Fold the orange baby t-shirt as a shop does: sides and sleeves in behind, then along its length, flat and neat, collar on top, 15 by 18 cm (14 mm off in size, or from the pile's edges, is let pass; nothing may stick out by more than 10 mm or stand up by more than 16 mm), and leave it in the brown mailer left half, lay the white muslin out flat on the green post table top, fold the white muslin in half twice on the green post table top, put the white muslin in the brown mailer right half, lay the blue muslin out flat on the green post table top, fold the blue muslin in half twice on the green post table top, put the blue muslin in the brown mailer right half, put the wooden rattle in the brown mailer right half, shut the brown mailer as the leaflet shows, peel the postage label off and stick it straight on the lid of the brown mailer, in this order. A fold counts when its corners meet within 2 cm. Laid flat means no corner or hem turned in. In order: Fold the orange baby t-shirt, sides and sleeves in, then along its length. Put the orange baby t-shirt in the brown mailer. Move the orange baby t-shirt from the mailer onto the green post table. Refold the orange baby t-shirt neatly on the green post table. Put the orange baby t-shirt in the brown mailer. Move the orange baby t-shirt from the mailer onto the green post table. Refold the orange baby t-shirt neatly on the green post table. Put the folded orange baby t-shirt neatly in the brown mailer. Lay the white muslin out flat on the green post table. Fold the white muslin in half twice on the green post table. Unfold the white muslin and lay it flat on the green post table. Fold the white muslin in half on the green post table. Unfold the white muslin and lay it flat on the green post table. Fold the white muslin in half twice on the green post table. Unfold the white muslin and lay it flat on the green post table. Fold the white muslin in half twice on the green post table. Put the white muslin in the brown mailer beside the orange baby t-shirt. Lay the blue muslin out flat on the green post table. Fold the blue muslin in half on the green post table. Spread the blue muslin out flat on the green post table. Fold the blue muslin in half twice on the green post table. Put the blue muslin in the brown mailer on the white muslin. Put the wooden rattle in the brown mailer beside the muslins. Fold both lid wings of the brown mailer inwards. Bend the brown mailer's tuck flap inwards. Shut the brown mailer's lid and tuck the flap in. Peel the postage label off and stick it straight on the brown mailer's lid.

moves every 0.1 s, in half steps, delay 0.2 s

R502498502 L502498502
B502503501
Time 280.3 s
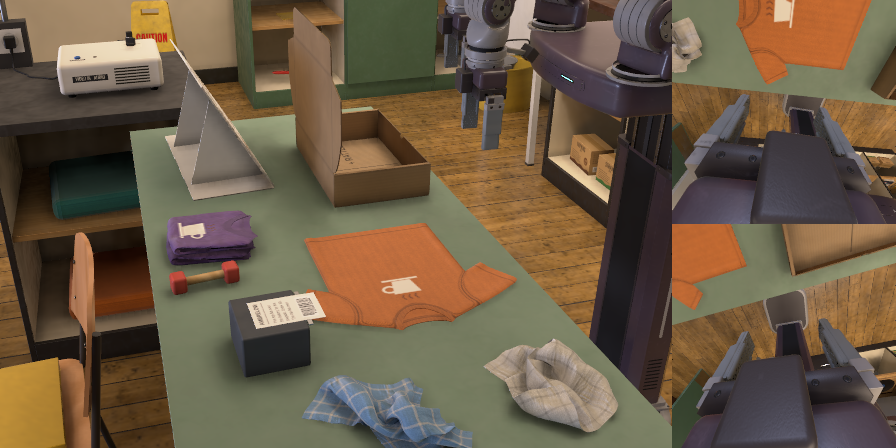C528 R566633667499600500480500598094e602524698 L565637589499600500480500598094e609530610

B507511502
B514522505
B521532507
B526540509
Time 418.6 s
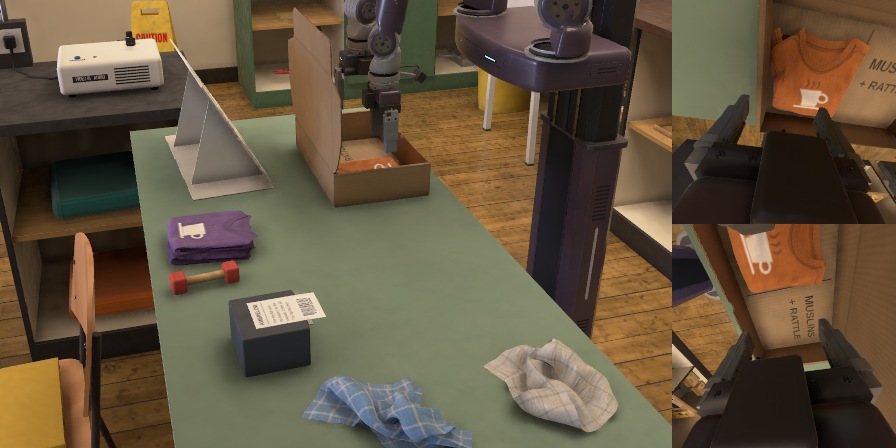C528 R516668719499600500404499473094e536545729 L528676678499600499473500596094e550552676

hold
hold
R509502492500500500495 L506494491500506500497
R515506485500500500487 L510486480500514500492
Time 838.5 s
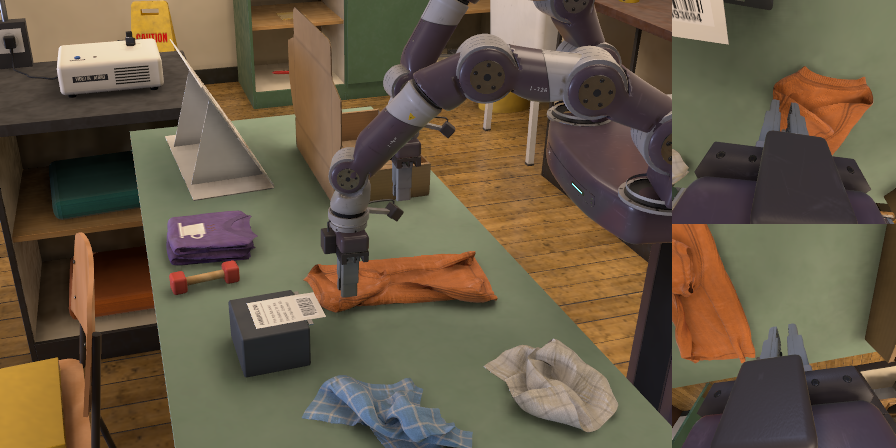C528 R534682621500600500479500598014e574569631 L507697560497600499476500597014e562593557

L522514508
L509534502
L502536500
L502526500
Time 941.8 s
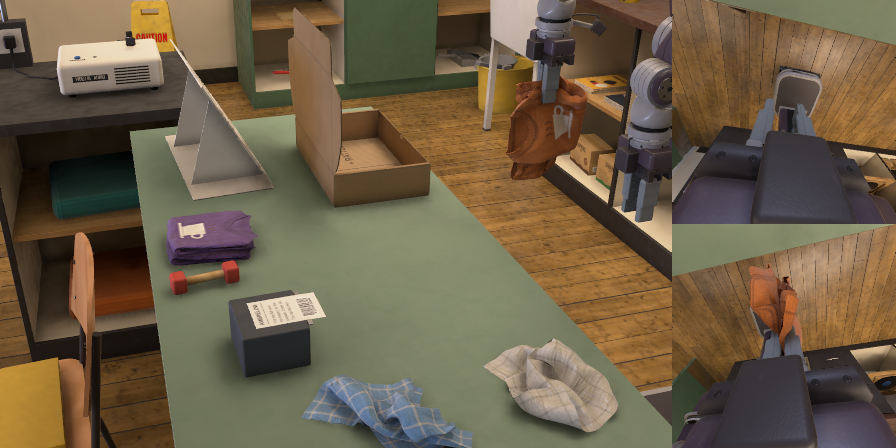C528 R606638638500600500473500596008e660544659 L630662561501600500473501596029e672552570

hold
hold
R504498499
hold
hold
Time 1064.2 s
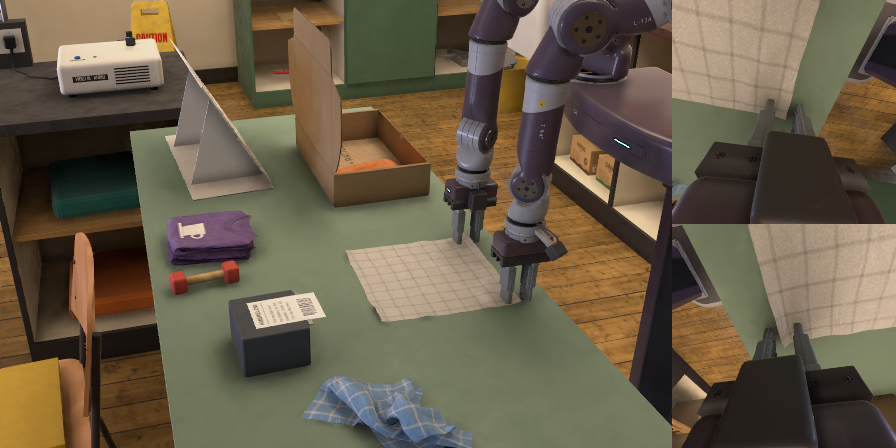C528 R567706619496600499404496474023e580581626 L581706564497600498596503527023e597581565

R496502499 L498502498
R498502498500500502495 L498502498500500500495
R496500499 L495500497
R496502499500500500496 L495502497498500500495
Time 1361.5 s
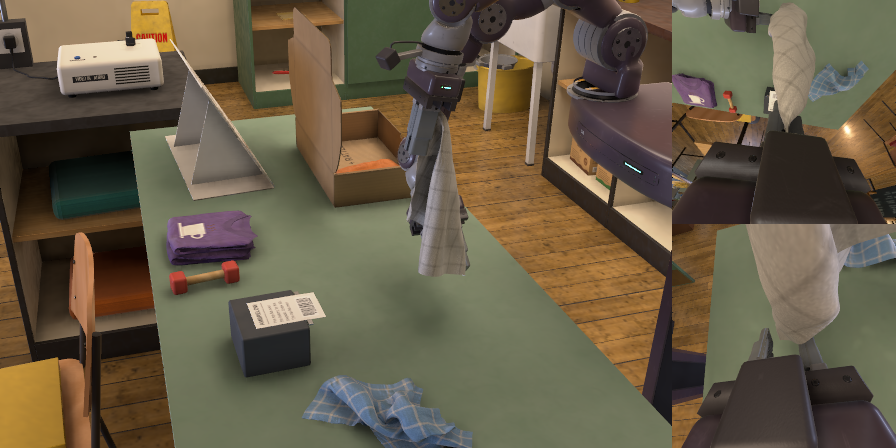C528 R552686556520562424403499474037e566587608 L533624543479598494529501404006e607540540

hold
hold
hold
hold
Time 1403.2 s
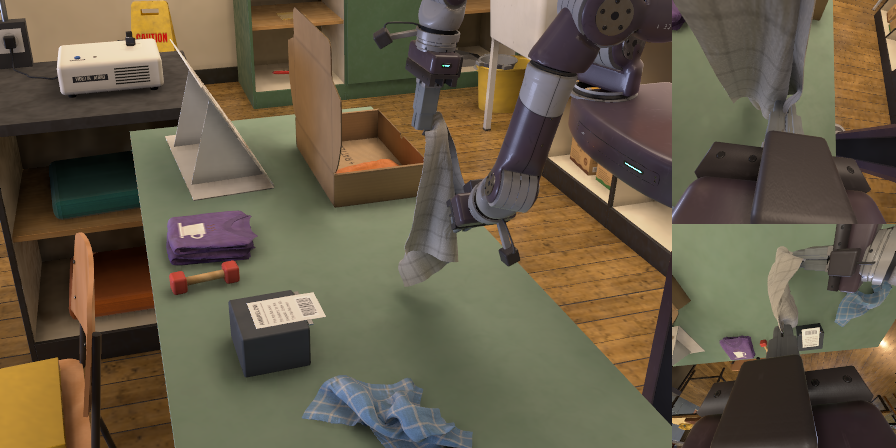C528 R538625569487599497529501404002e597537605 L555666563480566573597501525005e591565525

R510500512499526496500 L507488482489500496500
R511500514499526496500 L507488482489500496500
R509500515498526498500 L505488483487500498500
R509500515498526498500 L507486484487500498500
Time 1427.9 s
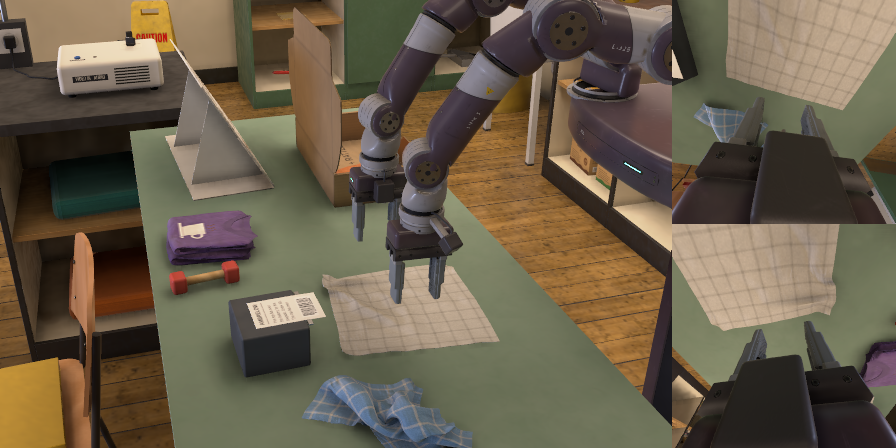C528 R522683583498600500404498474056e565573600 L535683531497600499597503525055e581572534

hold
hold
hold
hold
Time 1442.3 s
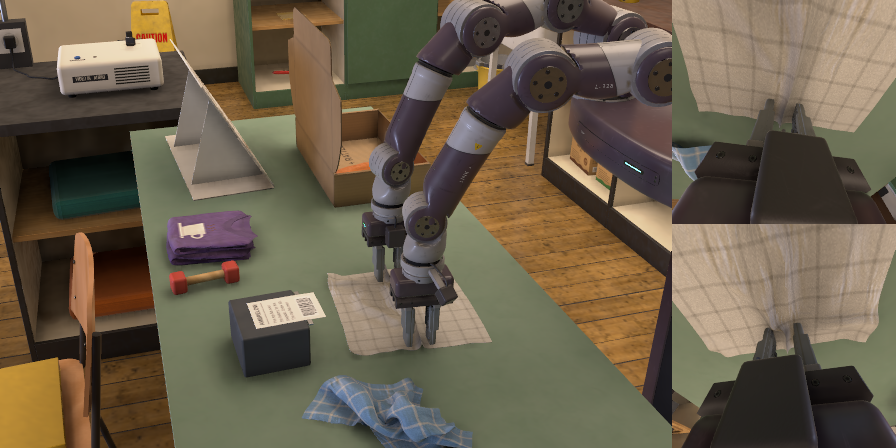C528 R526706584499600500403499477028e561590598 L535706532499600499599501516028e576592534

hold
hold
R502506500500500500496 L504502499500500500496
hold
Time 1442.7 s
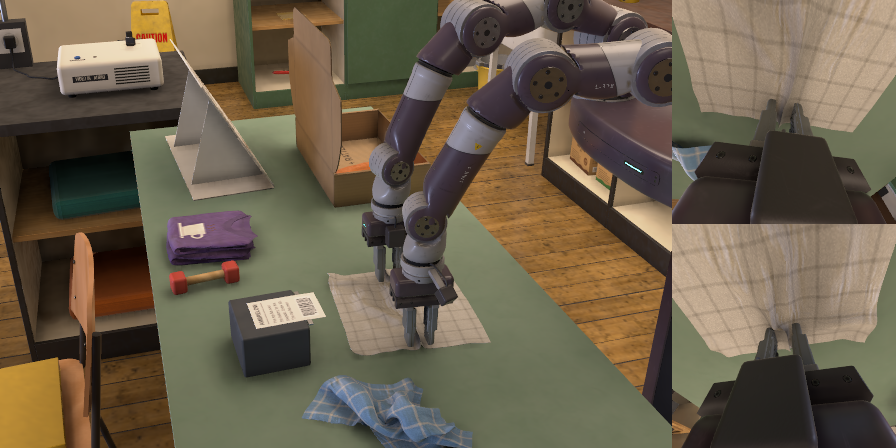C528 R526706584499600500403499477024e561591598 L535706532499600499599501516023e576592534

R502504502500500500496 L502504500500500500496
hold
hold
hold
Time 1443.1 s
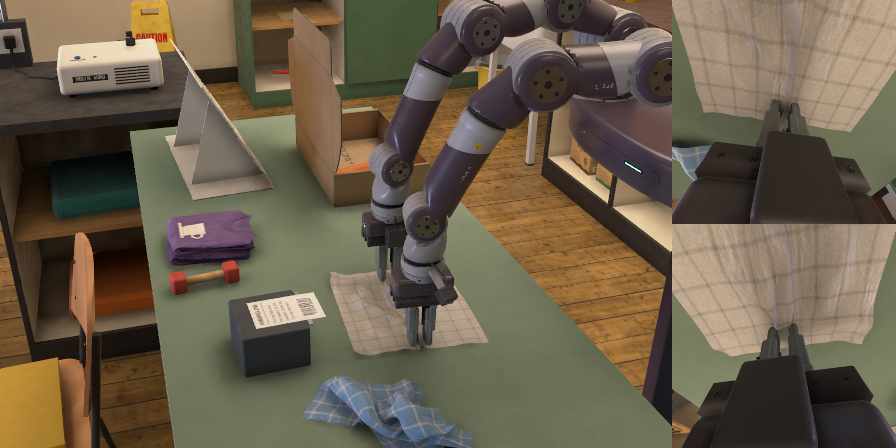C528 R526706584499600500403499477016e561591598 L535706532499600499599501516016e576592534

R504502499500500500492 L502502500500500500492
R504500499500500500492 L502500500500500500492
R502500502500500500495 L502500500500500500495
hold
hold
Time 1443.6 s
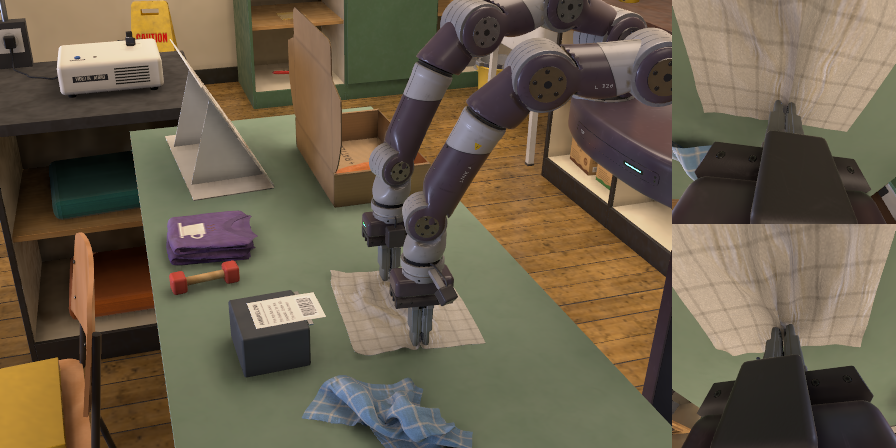C528 R526706584499600500403499477002e561590598 L535705532499600499599501516002e576592534

hold
hold
R502492500 L504492501500498500500
R502482500500498500500 L504482501500496500500
R502472500 L502472500500494500500
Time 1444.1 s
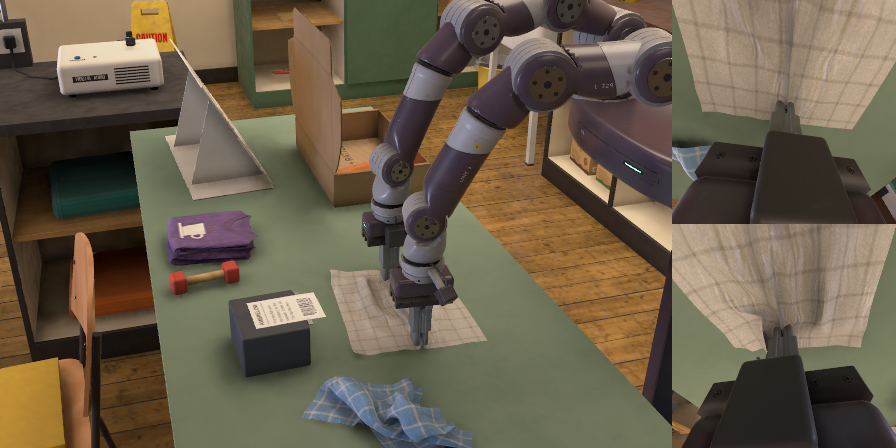C528 R526706584499600500403499477002e561590598 L535705532499600499599501516002e576591534

R502466500500498500500 L504466499500494500500
R502462500500496498500 L504462499500492500500
R500458500 L504458499500492500500
R500458502500498500500 L504458499500494500500
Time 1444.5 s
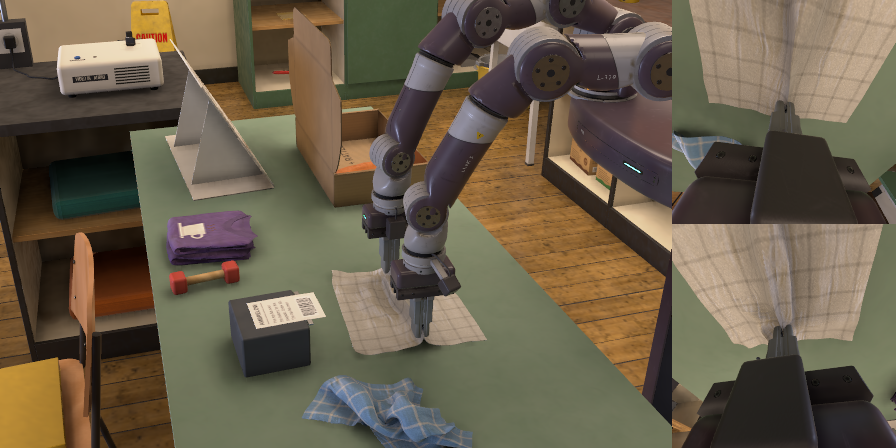C528 R526700584499600500403499475002e563584599 L536699532499600499598501521002e577585534

R502458502 L504458501500496500500
R504456501 L507456503
R504454499 L509454502
R506456501 L511456502
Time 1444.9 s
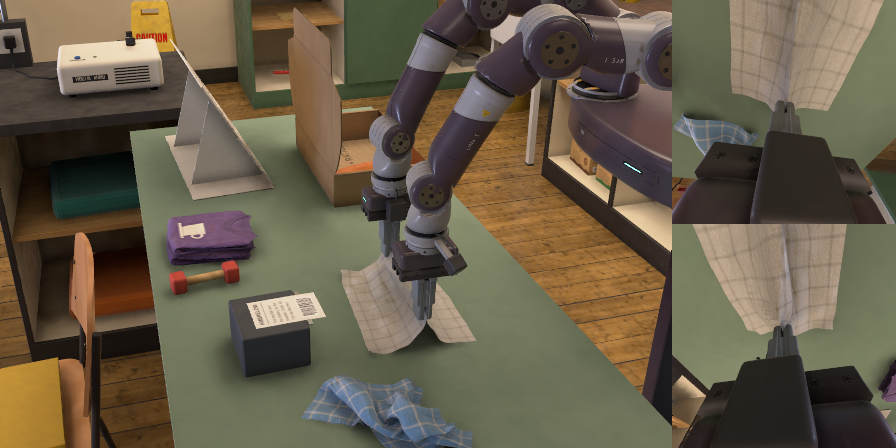C528 R526691584499600500404499474002e565576600 L536690532499600499597501525002e580576534

R506460501 L511460502
R509464502 L515464503
R513466504 L519466505
R522466506 L526466507
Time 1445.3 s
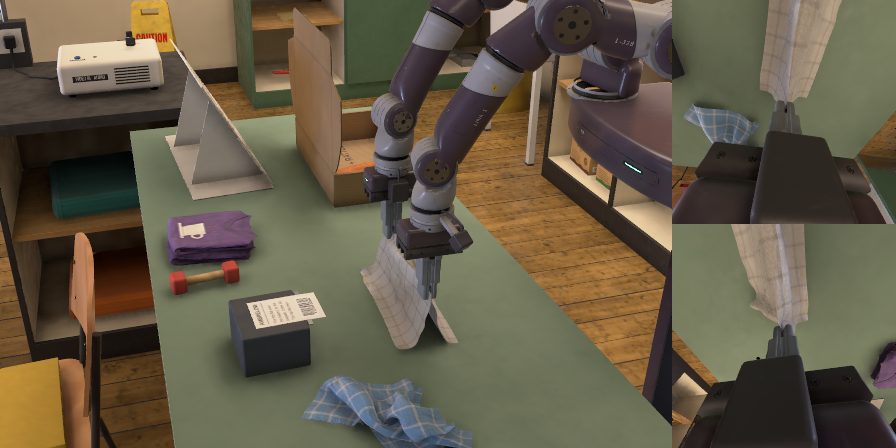C528 R527681584499600500404499474002e568569601 L538681532499600499597501525002e583568534

R530468509 L532468510
R536474509 L538474509
R538482509 L540482509
R538490509 L541490511
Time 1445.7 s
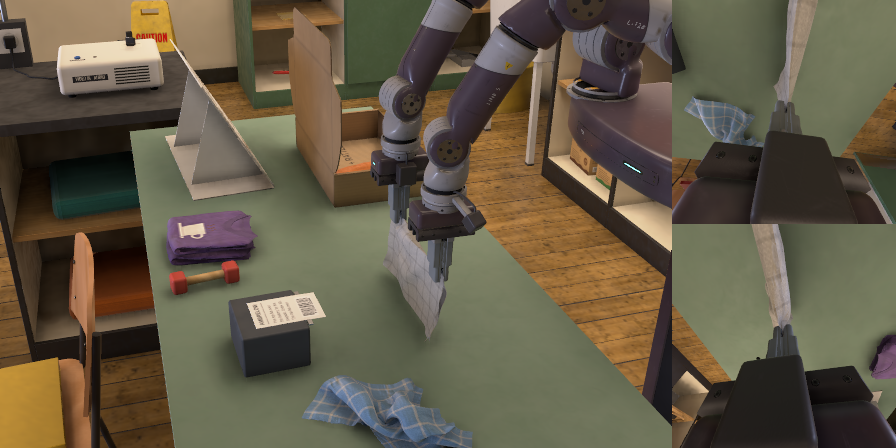C528 R532675585499600500404499474002e573561602 L544674534498600499597502525002e588561535

R539496511 L539496511
R541498511 L541498511
R543500512 L541498511
R539498511 L540498509
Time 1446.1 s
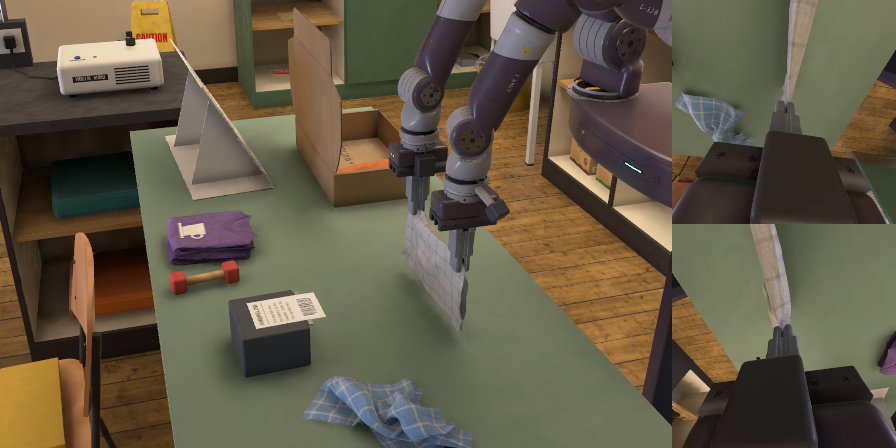C528 R540673587499600500403499474002e577557603 L553672536499600499597501525002e592556537

R536498509 L536500509
R530498509 L528500507
R522500506 L521500504
R511500504 L513498502
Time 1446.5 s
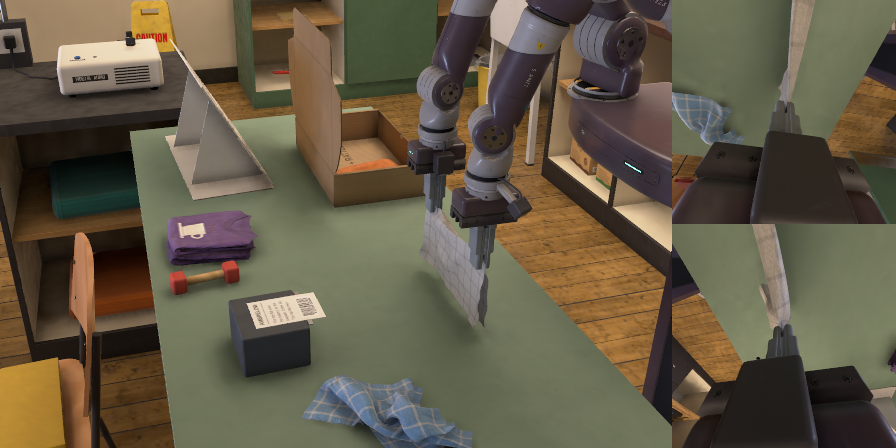C528 R548673590499600500404499474002e580554604 L561672538499600499597501525002e594554538

L504498501
R502498500
hold
hold
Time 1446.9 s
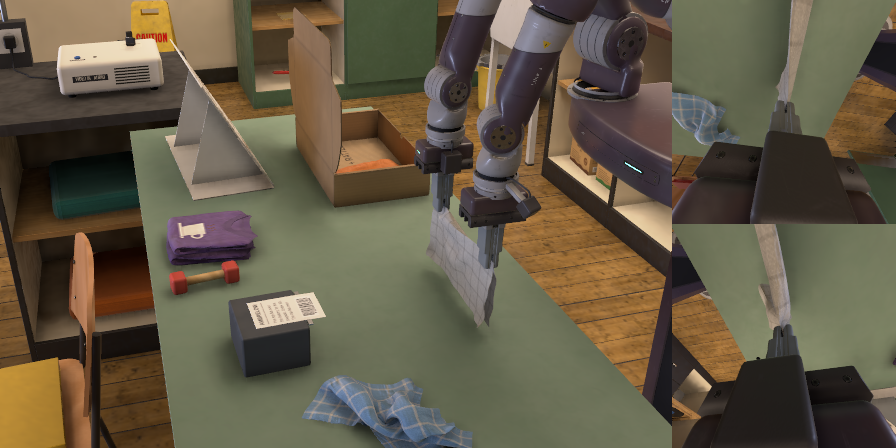C528 R550673590499600500404499474002e580554604 L563672539499600500597501525002e595553538

hold
hold
hold
hold
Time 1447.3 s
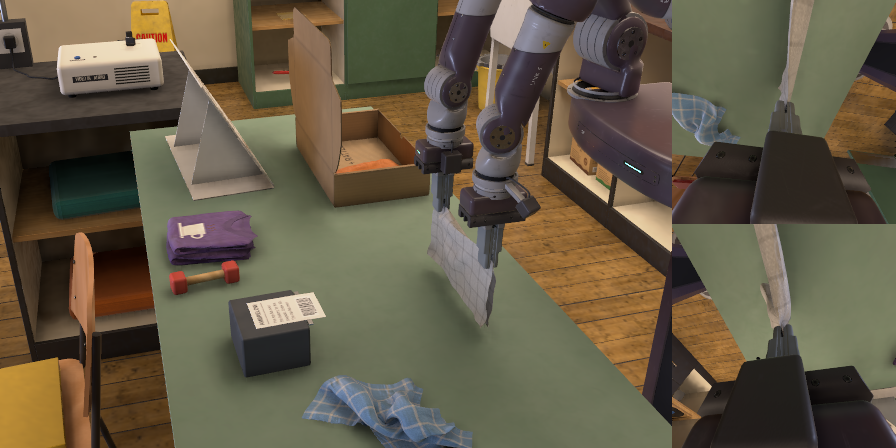C528 R550673590499600500404499474002e580554604 L563672539499600500597501525002e595553538

hold
hold
hold
hold
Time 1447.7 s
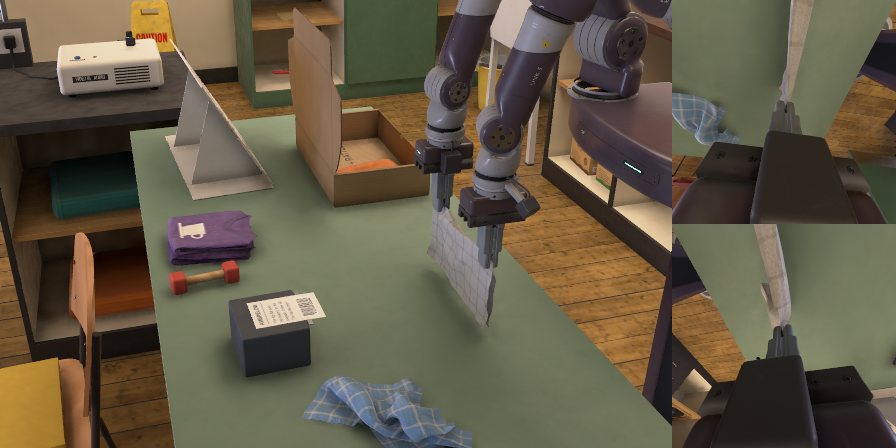C528 R550673590499600500404499474002e580554604 L563672539499600500597501525002e595553538

hold
hold
hold
R502504500 L500506500
R500512498 L500512498
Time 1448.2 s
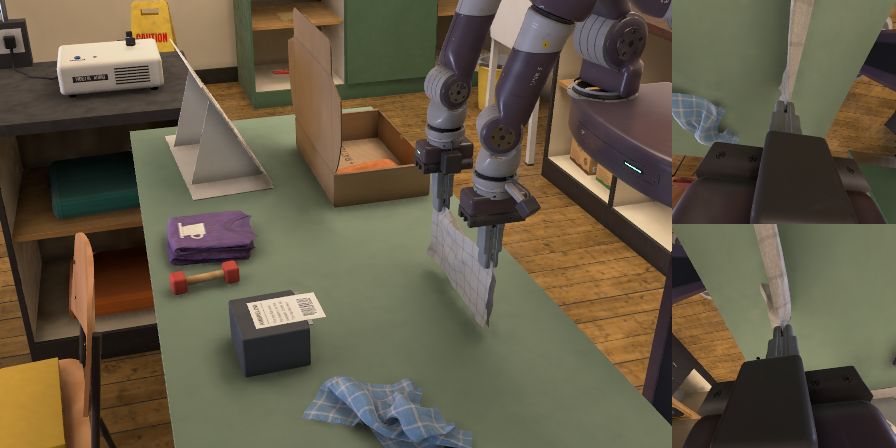C528 R550673590499600500404499474002e580554604 L563672539499600500597501525002e595553538

R497518496 L497518496
R495522497 L493522497
R487524496 L487524496
R480524494 L481524495
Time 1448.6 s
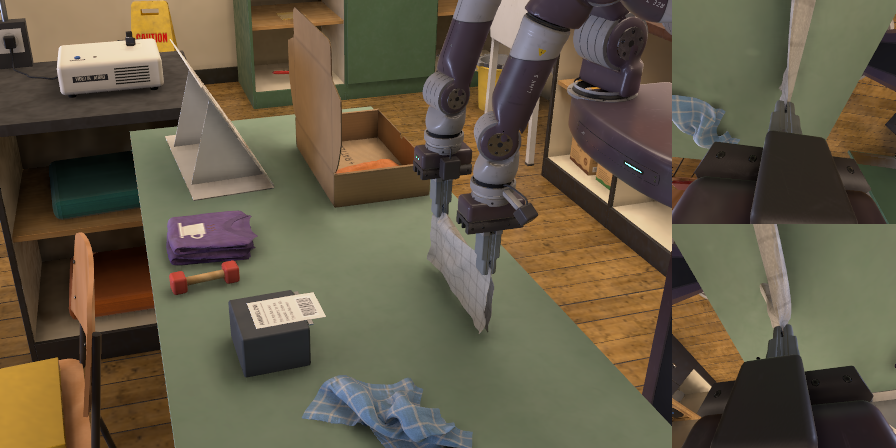C528 R549677590499600500404499474002e578558603 L562677538499600500597501525002e592557538

R478522492 L478524494
R477520494 L478522492
R475520495 L476520492
R474520493 L475518495
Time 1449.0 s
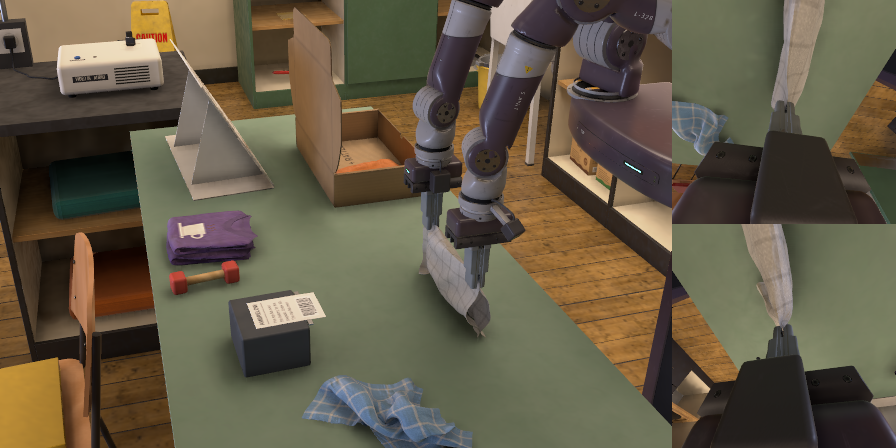C528 R544683588500600500404500474002e574563601 L557682537499600500597501525002e588563537

R476520492 L474518493
R477518494 L474520493
R475520495 L476520492
R476520492 L477520494
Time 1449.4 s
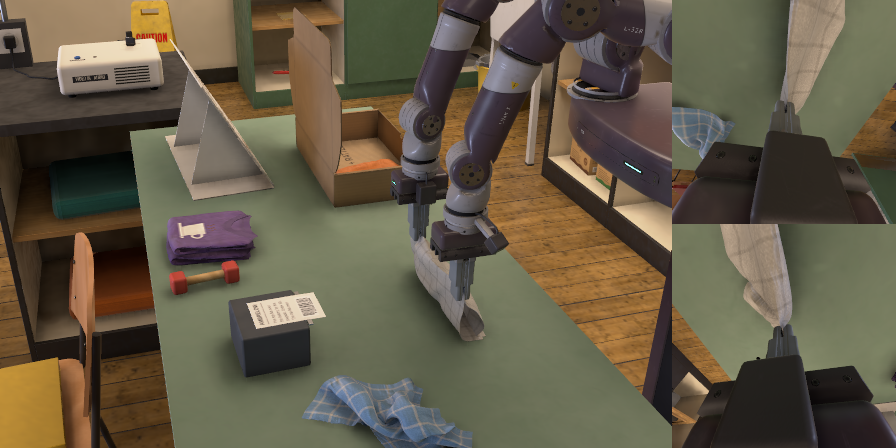C528 R538687587500600500404500474002e570569600 L550687535499600500597501525002e584569536

R476520492 L477522494
R476522492 L477522494
R478522494 L477522494
R478520494 L477522494
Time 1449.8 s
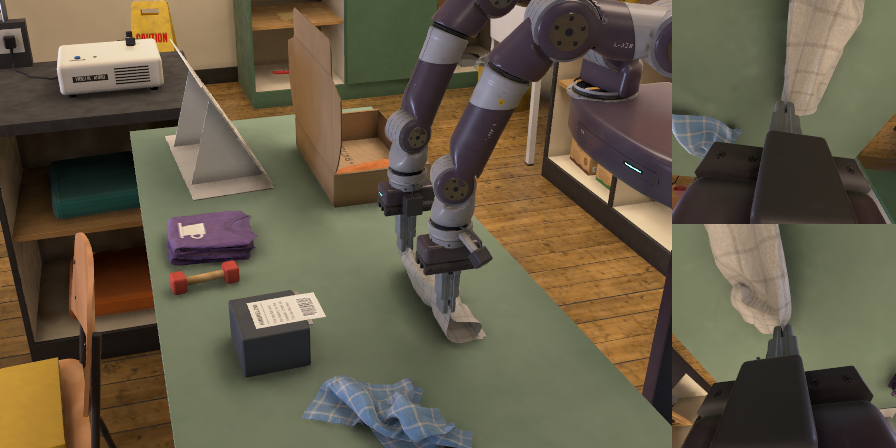C528 R532693585500600500404500474002e566576599 L545692534499600500597501525002e581576535

R476522492 L476520492
R476522492 L476520492
R477522494 L477522494
R477522494 L478522494
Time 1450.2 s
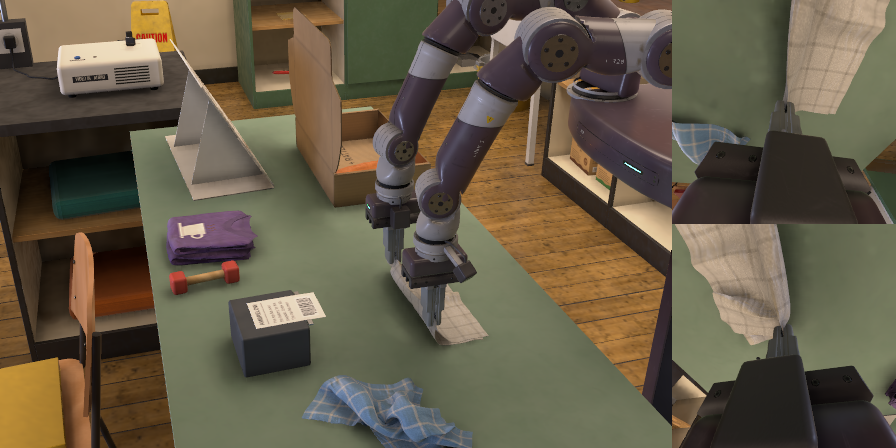C528 R526698583500600500404500474002e563583599 L539697532499600500597501525002e578583534

R478520494 L480520494
R480514494 L481516495
R485510495499500504500 L483512495499498504500
R487508496498500509500 L487508496498500509500
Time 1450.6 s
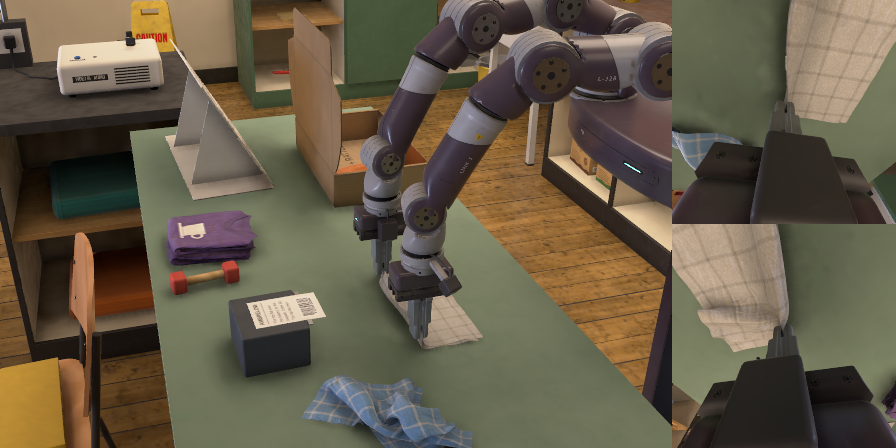C528 R521703582500600500404500474002e561590598 L534702531499600499597501525002e576590533

L494502499499500506500
hold
L502498500
hold
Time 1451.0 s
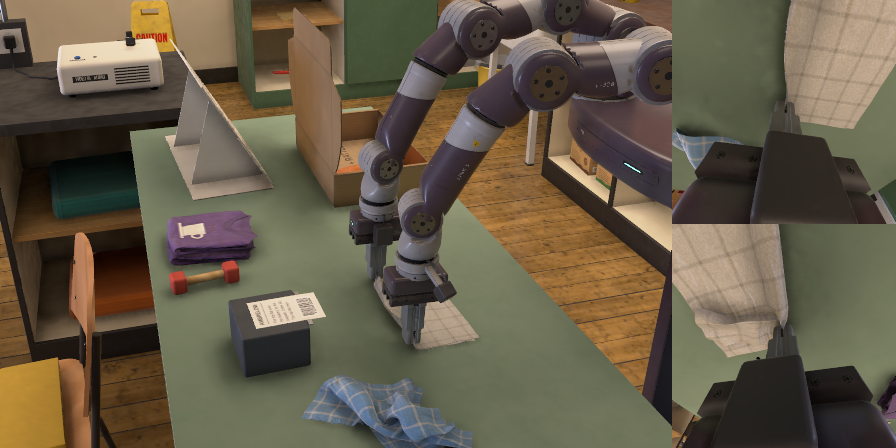C528 R519704581496600499404496474002e561591598 L532703530496600499597504525002e576591533

R500500500500500500510
R498500502500500500508
R496500503500500500515
R494500501
R492500500500500500510
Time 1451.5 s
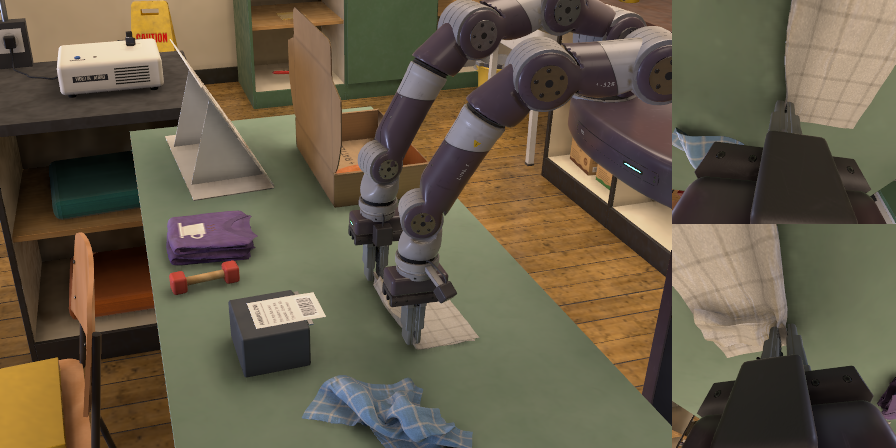C528 R519704582496600499404496474013e560592598 L532703530496600499597504525002e576591533

R491498498
R491496498
R496488499
R500480500
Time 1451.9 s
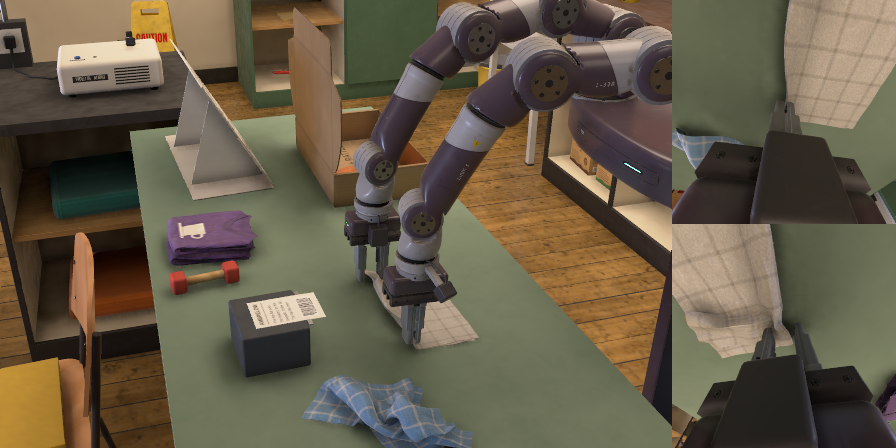C528 R517705581496600499404496474030e560593599 L532703530496600499597504525002e576591533

R502470500
R502464500500500500497
R504466499
R510474500502500498497
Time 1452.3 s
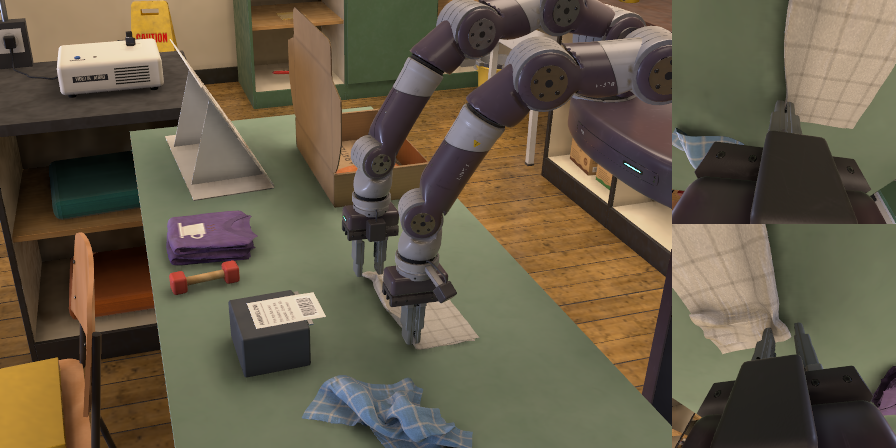C528 R516700581496600499404496474029e561588599 L532703530496600499597504525002e576591533

R527482501
R543488500502500498496
R551492501501500496500
R553494500501500496497
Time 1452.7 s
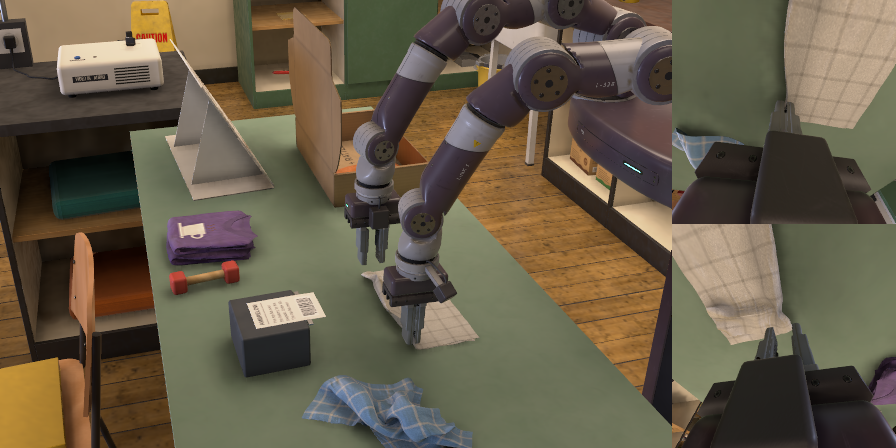C528 R520695581497600500404497474020e563583598 L532704530496600499597504525002e576591533

R553498498
R551506499500500498497
R547512499
R543518500
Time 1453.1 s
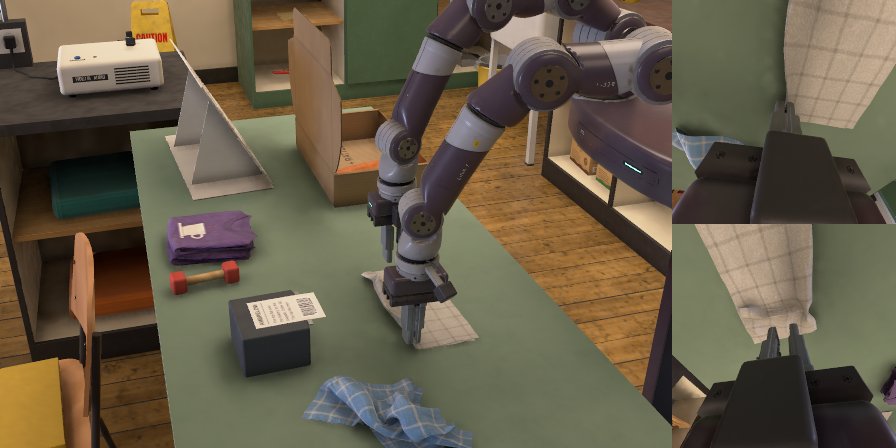C528 R531695581499600500403499474014e566578597 L532703530496600499597504525002e576591533

R531522502
R517526505
R506528511
R501526518500500500497
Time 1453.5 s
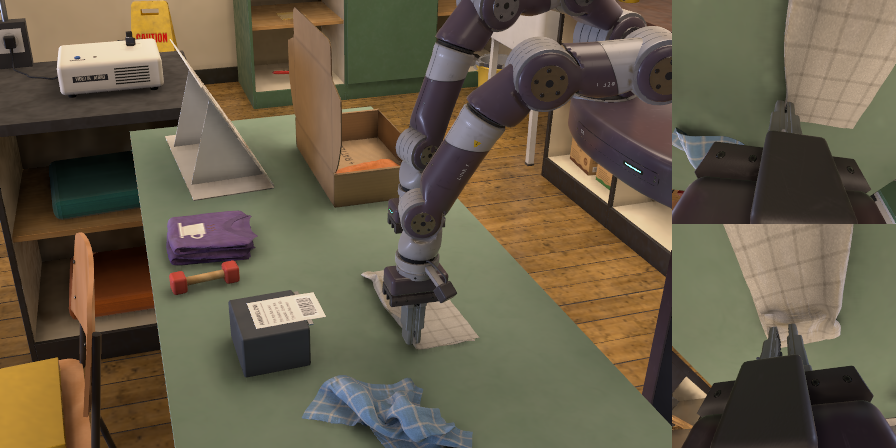C528 R539699581499600500403499474014e567581595 L532703530496600499597504525002e576591533

R501522518
R501516514
hold
R500500502
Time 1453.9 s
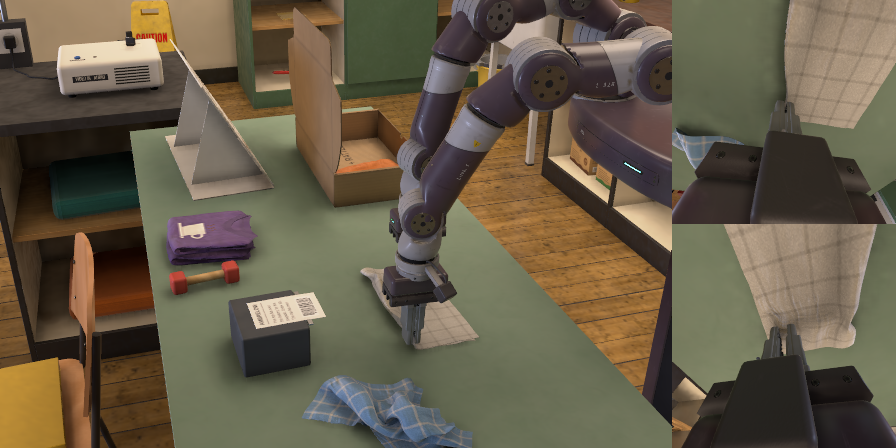C528 R539705584500600500403500474011e565585597 L532703530496600499597504525002e576591533

hold
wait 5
R503498504
R503500506
R503500507
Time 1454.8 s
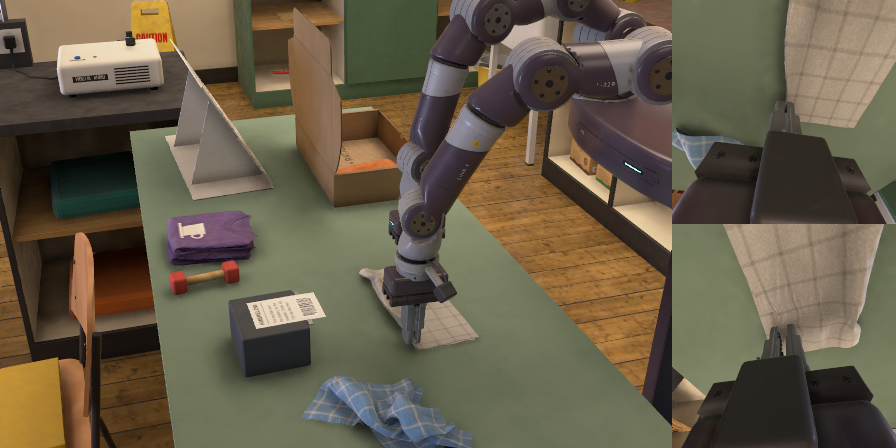C528 R539706585500600500403500474011e565585597 L532703530496600499597504525002e576591533

R502500510
R502500510
R502500510
R502498510
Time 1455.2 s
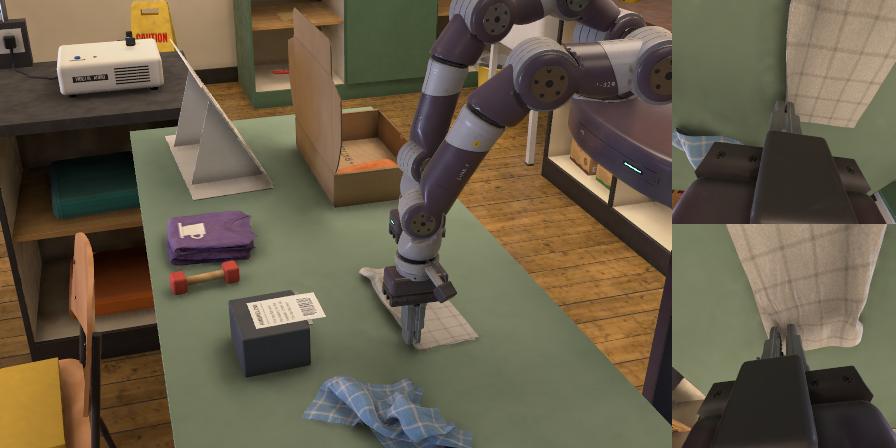C528 R539706587500600500403500474011e565585598 L532703530496600499597504525002e576591533

R504500509
R503500507
hold
hold
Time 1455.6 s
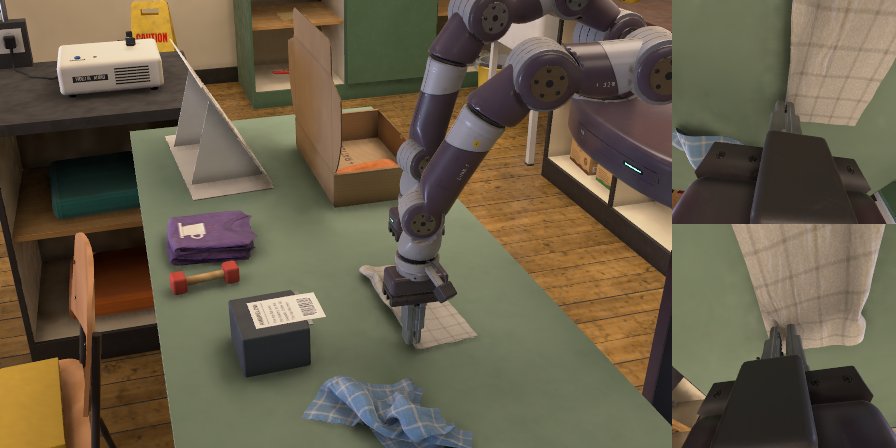C528 R539706588499600500404499474011e565584599 L532703530496600499597504525002e576591533

hold
R502492502
R502482502
R502472500
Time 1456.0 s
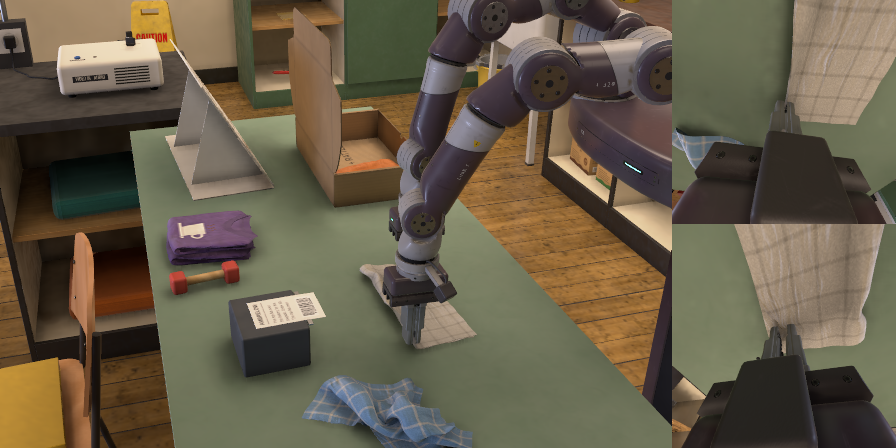C528 R539706589500600500404500474011e565584600 L532704530496600499597504525002e576591533

R501466496500500500504
R503462493
R502460489500500500503
R501464484
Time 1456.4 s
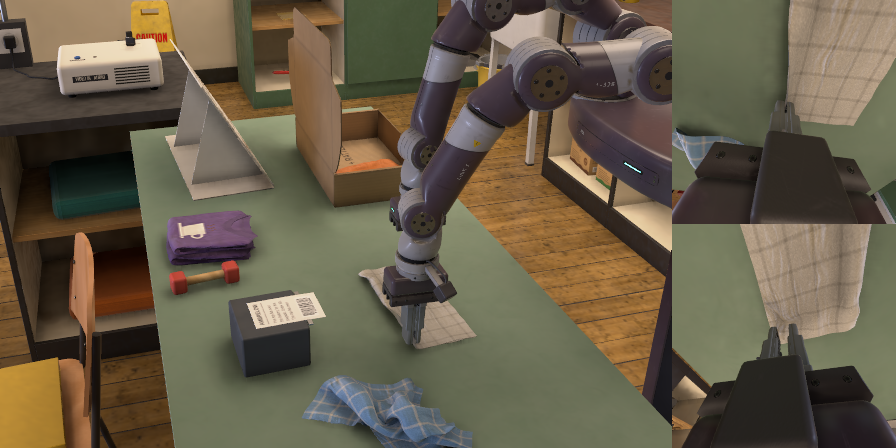C528 R539699588499600500403499474015e567578600 L532703530496600499597504525002e576591533

R501470482
R503476485
R504480489
R503488495
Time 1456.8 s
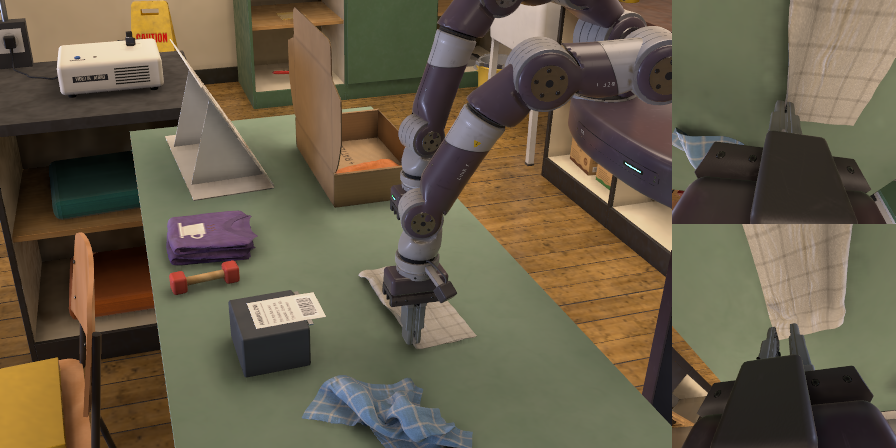C528 R539692585499600500403500474018e569573598 L532703530496600499597504525002e576591533

R502496500500500500503
R500498500
hold
hold
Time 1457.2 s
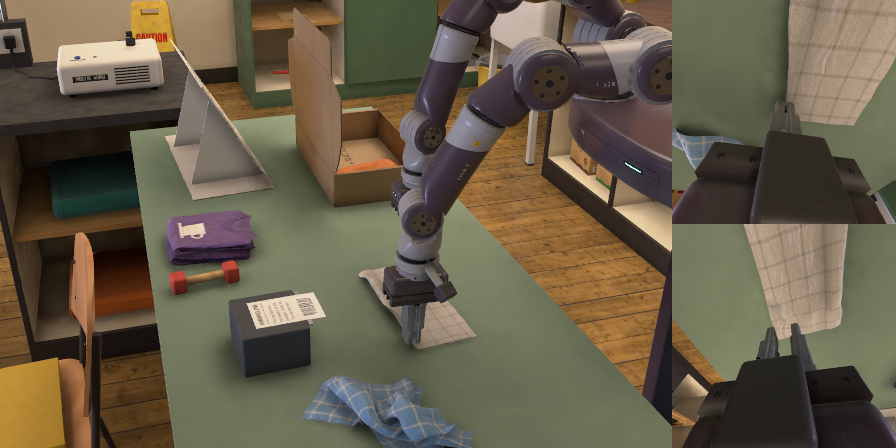C528 R539691584500600500403500474021e570572598 L532703530496600499597504525002e576591533

hold
R502504502
R502512502500500500495
R503518504
R501522504500500500494
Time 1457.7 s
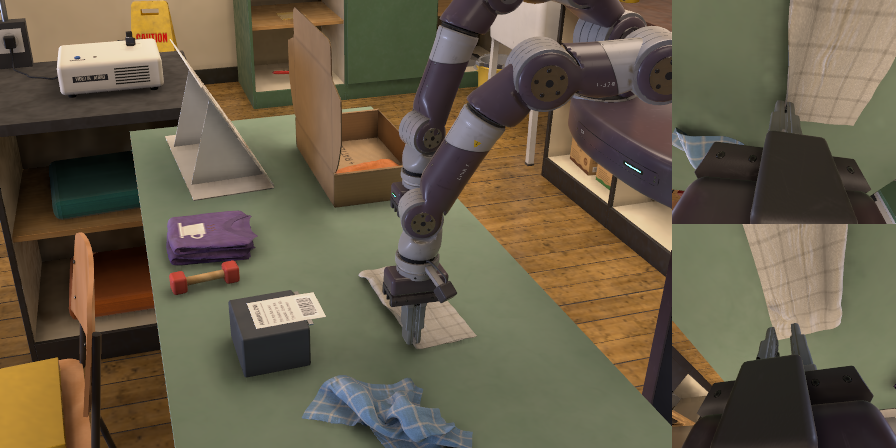C528 R539692584500600500403500474019e569573598 L532703530496600499597504525002e576591533

R501526504
R501528506
R501528508
R501528508
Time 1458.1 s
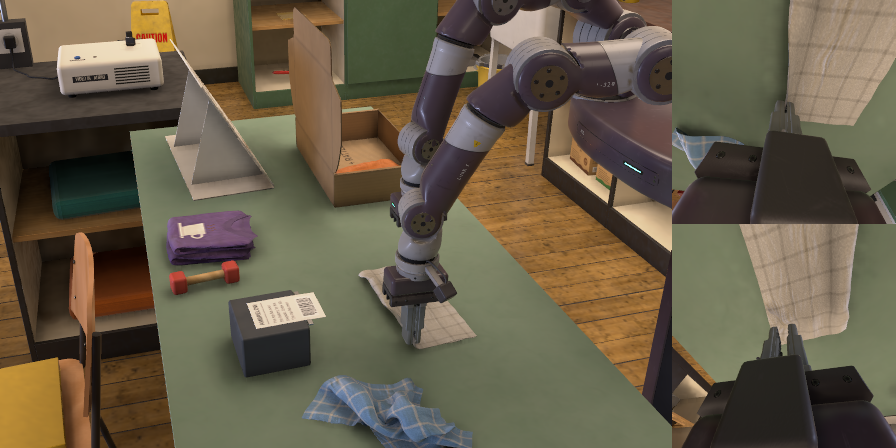C528 R539698585500600500403500474013e567578598 L532703530496600499597504525002e576591533

R502524510
R502520512
R502516512
R502510510
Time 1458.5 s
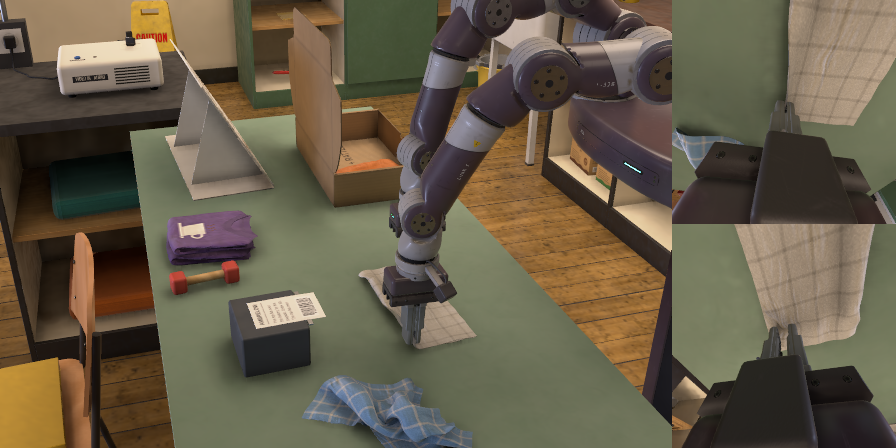C528 R539704587500600500403500474013e565583598 L532703530496600499597504525002e576591533

hold
R502500502500500502497
hold
hold
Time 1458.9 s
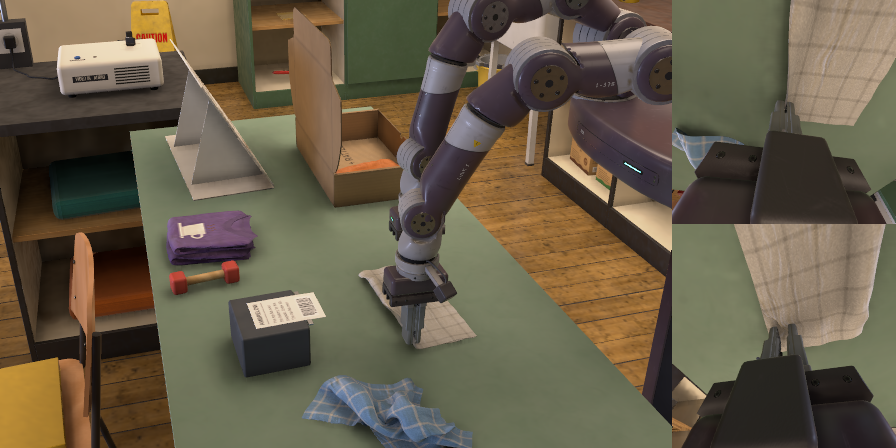C528 R539706588499600500403499474010e565584599 L532703530496600499597504525002e576591533

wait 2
R502498502
R501500504500500500503
R501500506
R501500506
